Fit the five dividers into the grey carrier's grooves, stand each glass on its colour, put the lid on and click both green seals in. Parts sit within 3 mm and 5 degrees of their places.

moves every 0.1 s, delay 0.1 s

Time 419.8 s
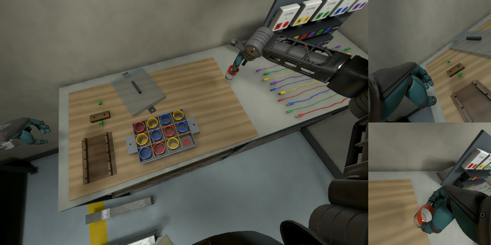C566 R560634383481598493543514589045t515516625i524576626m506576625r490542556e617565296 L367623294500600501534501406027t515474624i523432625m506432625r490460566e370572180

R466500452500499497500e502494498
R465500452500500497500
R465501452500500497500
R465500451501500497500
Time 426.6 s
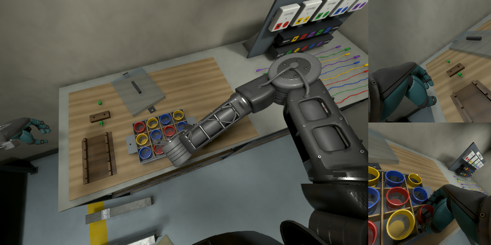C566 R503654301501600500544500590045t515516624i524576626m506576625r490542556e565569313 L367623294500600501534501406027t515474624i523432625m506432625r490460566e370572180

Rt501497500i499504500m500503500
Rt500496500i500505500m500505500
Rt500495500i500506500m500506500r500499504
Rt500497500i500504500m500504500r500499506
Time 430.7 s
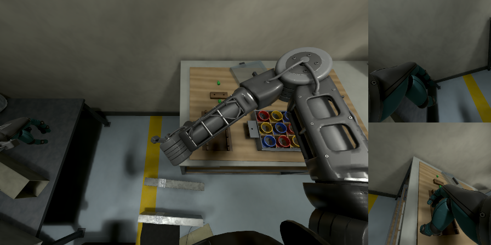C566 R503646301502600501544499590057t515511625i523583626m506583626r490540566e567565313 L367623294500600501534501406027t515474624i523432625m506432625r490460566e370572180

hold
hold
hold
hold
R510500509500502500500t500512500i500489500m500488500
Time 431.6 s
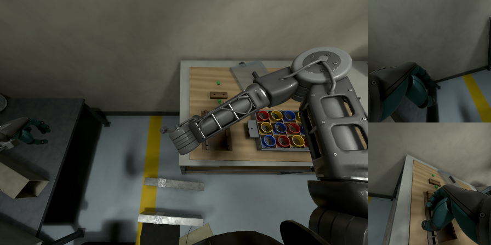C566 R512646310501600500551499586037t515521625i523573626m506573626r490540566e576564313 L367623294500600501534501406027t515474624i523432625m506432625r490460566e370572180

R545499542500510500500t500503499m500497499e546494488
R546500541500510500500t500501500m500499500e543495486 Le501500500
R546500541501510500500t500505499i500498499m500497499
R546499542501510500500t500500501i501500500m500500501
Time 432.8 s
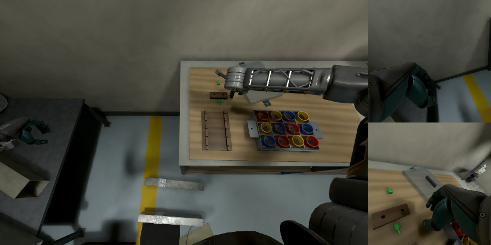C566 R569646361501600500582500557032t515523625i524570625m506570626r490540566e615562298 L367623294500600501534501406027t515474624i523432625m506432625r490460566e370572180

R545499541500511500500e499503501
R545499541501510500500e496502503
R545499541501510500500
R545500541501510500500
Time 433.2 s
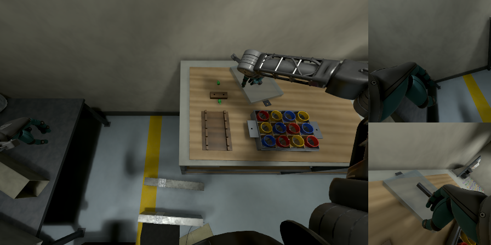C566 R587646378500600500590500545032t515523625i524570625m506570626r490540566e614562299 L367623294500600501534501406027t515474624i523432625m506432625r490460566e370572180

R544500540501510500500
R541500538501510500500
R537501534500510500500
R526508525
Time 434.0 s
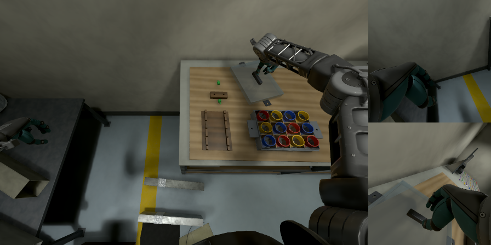C566 R608650397500600500596500529032t515523625i524570625m506570626r490540566e602570305 L367623294500600501534501406027t515474624i523432625m506432625r490460566e370572180

hold
hold
R498511500t500506500i500496501m500494500e494503503
R497521501e489509505
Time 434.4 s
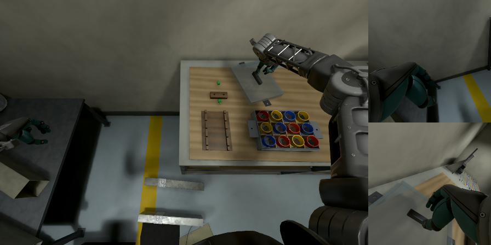C566 R608650397500600500596500529030t515525625i524570625m506569626r490540566e602571305 L367623294500600501534501406027t515474624i523432625m506432625r490460566e370572180

R496526501t500506500i500495500m500494500e487512505
R498523500t500505500i500493500m500494500
R500514500t500504500i500493500m500494500
Rt500505500i500493500m500496500
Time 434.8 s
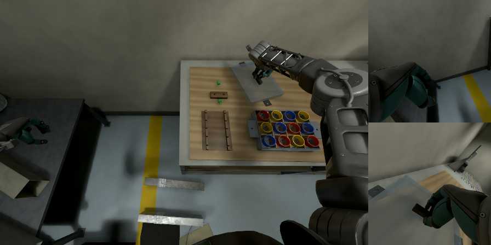C566 R607659397500600500596500529016t515531625i524563626m506562626r490540566e598574307 L367622294500600501534501406027t515474624i523432625m506432625r490460566e370572180

Rt500503500i500493499m500500499
Rt500505498i500496498m500496498
Rt501513495i499493497m500492496r500500498
Rt502521492i498490496m500489495r500500497
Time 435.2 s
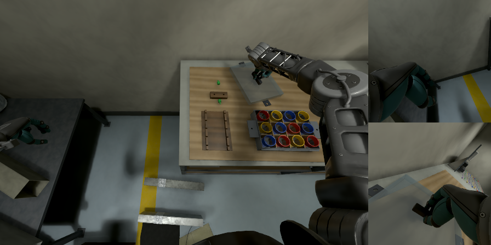C566 R607659397500600500596500529012t515532625i524559626m506560625r490540566e598575307 L367622294500600501534501406027t515474624i523432625m506432625r490460566e370572180

Rt502522492i497489496r500500497
Rm499490496r500500497
Rr500500497
Rr500500497
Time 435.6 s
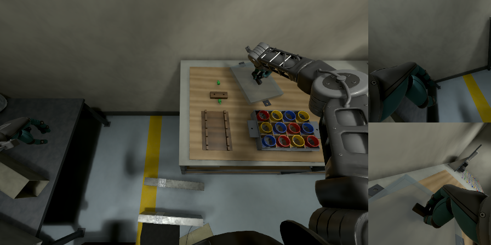C566 R607659397500600500596500529011t515533624i523559625m506559625r490540562e598575307 L367622294500600501534501406027t515474624i523432625m506432625r490460566e370572180

hold
R501499500r500501497
hold
hold
R500487500r500501499
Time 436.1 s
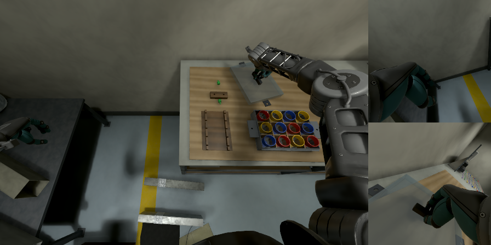C566 R607659397500600500596500529011t515533624i523559625m506559625r490541557e598575307 L367622294500600501534501406027t515474624i523432625m506432625r490460566e370572180

R500473500
R501456500
R502448497500499500500r500501499
R503454488500495500500
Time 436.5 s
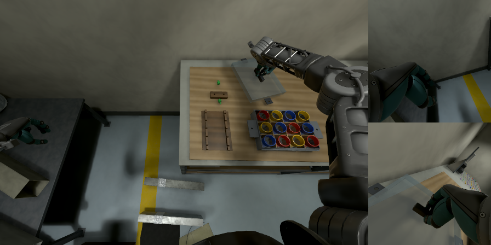C566 R607650397500600500596500529011t515533624i523559625m506559625r490542557e602570306 L367622294500600501534501406027t515474624i523432625m506432625r490460566e370572180

R505468478500491500500e538478478
R508485467499486499500e545486469
R509494461499482500500e548492462
R510499457499480500500
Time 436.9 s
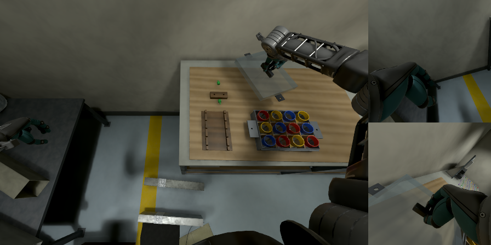C566 R609637389500600501592499539011t515533624i523559625m506559625r490543556e616562297 L367623294500600501534501406027t515474624i523432625m506432625r490460566e370572180

R510500456500480500500
R509500455500480500500
R509500455499480500500
R509500455499480500500
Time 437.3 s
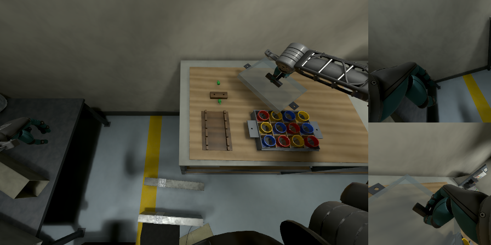C566 R612637372501600501578499563011t515533624i523559625m506559625r490543556e635564278 L367623294500600501534501406027t515474624i523432625m506432625r490460566e370572180

R510500455499480500500
R510499455500480500500
R510500455500480500500e515524436
R510500455500480500500
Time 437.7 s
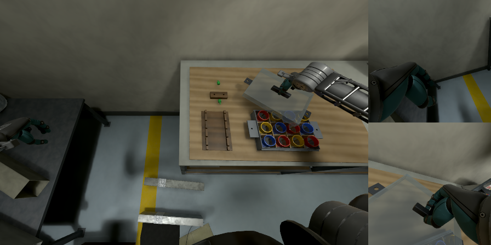C566 R616637354501600500557499582011t515533624i523559625m506559625r490543556e646572254 L367623294500600501534501406027t515474624i523432625m506432625r490460566e370572180

R510500455499480501500
R510500455499480500500
R510500455499480500500e496506439
R510500455500480500500e491504442
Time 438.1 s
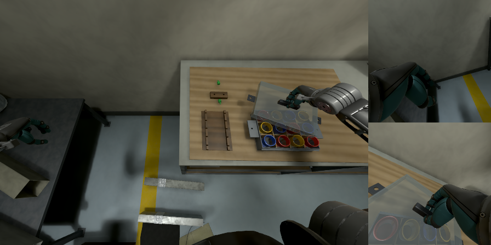C566 R620637333500600500529499596011t515533624i523559625m506559625r490543556e648579223 L367623294500600501534501406027t515474624i523432625m506432625r490460566e370572180

R510500457500480500500e489498446
R507501468500484500500e491494460
R505503480499489500500e494495477
R503508490499494500500
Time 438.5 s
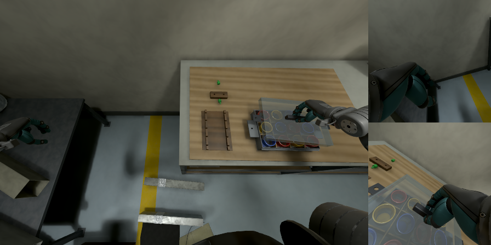C566 R623637319500600501507499600011t515533624i523559625m506559625r490543556e645578208 L367622294500600501534501406027t515474624i523432625m506432625r490460566e370572180

R502513493
R501511496
R500504498
hold
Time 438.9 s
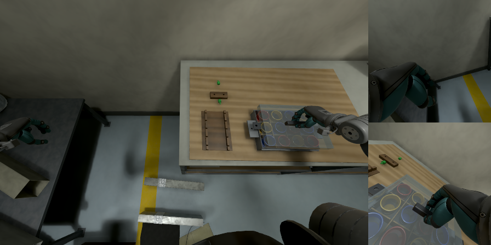C566 R624641316500600500502500600011t515533624i523559625m506559625r490543556e644578205 L367623294500600501534501406027t515474624i523432625m506432625r490460566e370572180

hold
hold
R499500500501499500500
R497501500502498500500
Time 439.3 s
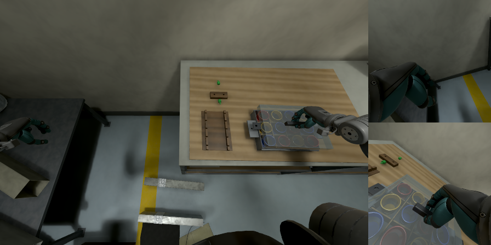C566 R624641316500600500502500600011t515533624i523559625m506559625r490543556e644578204 L367623294500600501534501406027t515474624i523432625m506432625r490460566e370572180

R495502499502498500500
R496503500502498500500
R498504500
R500505500
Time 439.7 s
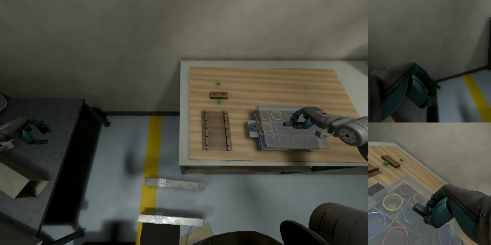C566 R622642316500600502499498600011t515533624i523559625m506559625r490543556e643578204 L367623294500600501534501406027t515474624i523432625m506432625r490460566e370572180

R501505500
R501506500
R500505500
R500504500
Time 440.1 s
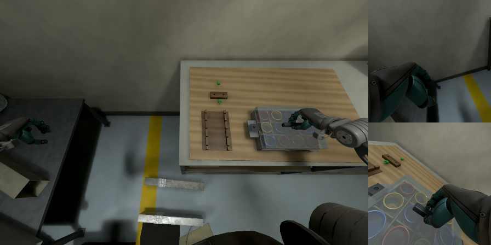C566 R623645315500600503499497600011t515533624i523559625m506559625r490543556e643578204 L367623294500600501534501406027t515474624i523432625m506432625r490460566e370572180

R500503501
R500503501
R500503500e499504501
R500503500
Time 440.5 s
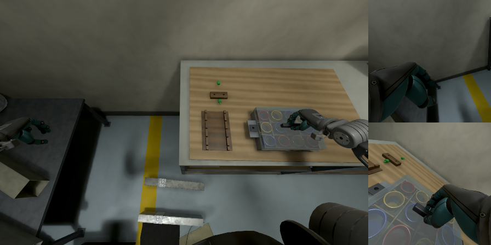C566 R623647316500600503499497600011t515533624i523559625m506559625r490543556e643579204 L367623294500600501534501406027t515474624i523432625m506432625r490460566e370572180

R500503500
hold
R500501500
hold
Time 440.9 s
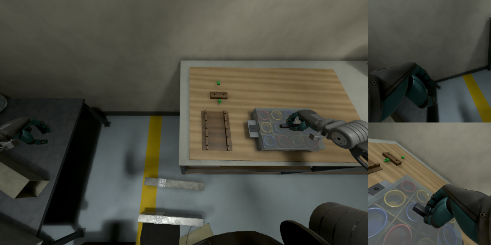C566 R622648316500600503499497600011t515533624i523559625m506559625r490543556e643580204 L367623294500600501534501406027t515474624i523432625m506432625r490460566e370572180

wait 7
R500500500
hold
hold
Rt501513496i500494498m500494498
Rt500502500i500499500m500499500
Rt500498500i500502500m500502500
Rt500496500i499504500m500504500
Rt500494499i500507499m500508499r500499502
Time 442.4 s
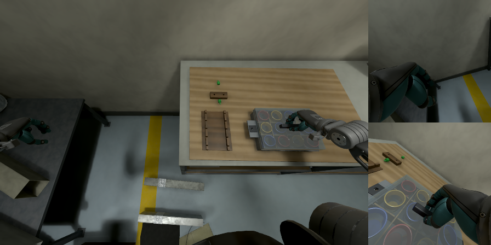C566 R622648315500600503499497600016t515530624i523561626m506561626r490543556e643580204 L367623294500600501534501406027t515474624i523432625m506432625r490460566e370572180

Rt500494500i500506500r500499505
Rt500497500m500504500r500499505
Rr500499506
R500492500t500501500r500499505
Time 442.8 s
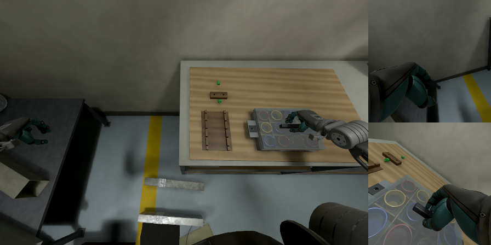C566 R622648315500600503499497600027t515525624i523567626m506568625r490542561e643580204 L367623294500600501534501406027t515474624i523432625m506432625r490460566e370572180

R500481500r500499504
R500473500e499495496
R500473500e499497496
R500480500
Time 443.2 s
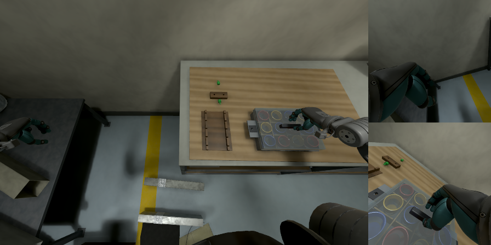C566 R622639315500600503499497600026t515526624i523567626m506568625r490540566e643578203 L367623294500600501534501406027t515474624i523432625m506432625r490460566e370572180

R500490500
hold
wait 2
Rt500495501i500507501m500495497
Rt500483502i498520502m499483484
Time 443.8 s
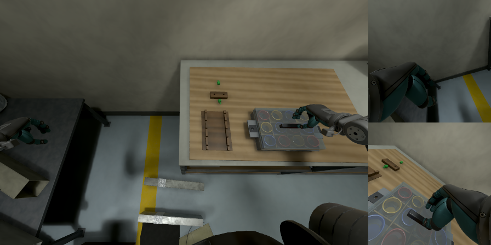C566 R622637315500600503499497600026t515526624i523567626m506567625r490540566e643577203 L367622294500600501534501406027t515474624i523432625m506432625r490460566e370572180

Rt500471501i494531500m499477467
Rt500469498i493529497m501483457
Rt500478497i494517496m501493471
Rm501500485
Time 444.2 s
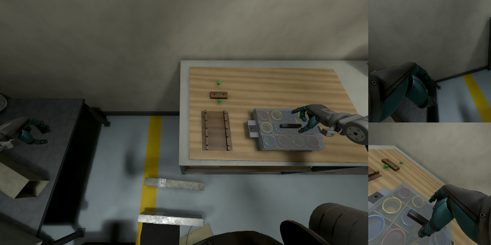C566 R622637315500600503499497600058t515498626i518599626m505543590r490540566e643577203 L367622294500600501534501406027t515474624i523432625m506432625r490460566e370572180

Ri499502499m500501494
hold
R498500501500499500500t500511501i500494501
R493502507500496498500t500516502i500488501
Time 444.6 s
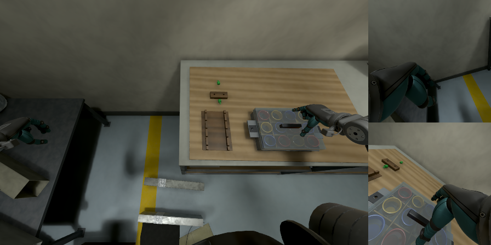C566 R622637315500600503499497600071t515488623i515603624m506544574r490540566e643577203 L367622294500600501534501406027t515474624i523432625m506432625r490460566e370572180

R486504515500491496500i500490500
R479506524500486494500i500493499
R473507529500483493500t500501498i500492499e511497543
R470508532500482492500t500502498i500489500e510497548
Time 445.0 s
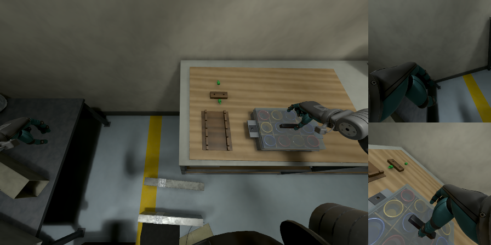C566 R618638321505600503488498599047t515505626i515590626m506544574r490540566e646576210 L367622294500600501534501406027t515474624i523432625m506432625r490460566e370572180

R469508532500482492500t500508499i500488500e507497550
R470508532501482492500t500511500i500488500e505494548
R470507531503481493500t500511500i500490500e501494547
R471508530504481494500t500510500i500495500e499494543
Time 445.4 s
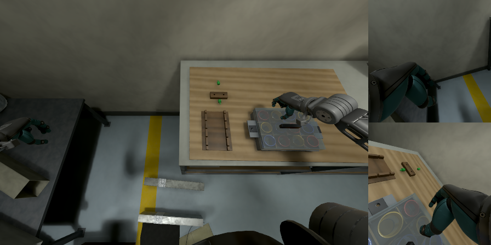C566 R605642335515599506461500592031t515513624i515574626m506544574r490540566e649574234 L367623294500600501534501406027t515474624i523432625m506432625r490460566e370573180

R471508530504481494500t500509500i500497500e496494544
R471508531504482494500t500501500i500495499
R470508531505482494500t501507498i501488497m500500498r500500498
R471509530506482494500t500503499i500496499m501500500r499500500
